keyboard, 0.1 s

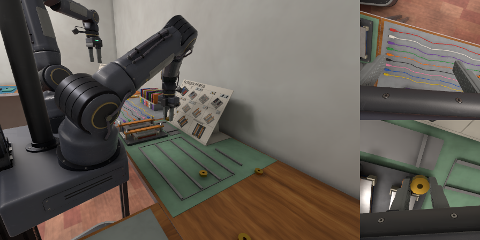R -50 315 868, 0 100 0, 82 0 -58, 29. L -495 43 1059, 0 100 0, -70 0 72, 110. Base. Camera 408, 1 35 94, 100 -4 0

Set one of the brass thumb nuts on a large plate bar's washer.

R> a19 r3 w18 q3 x10
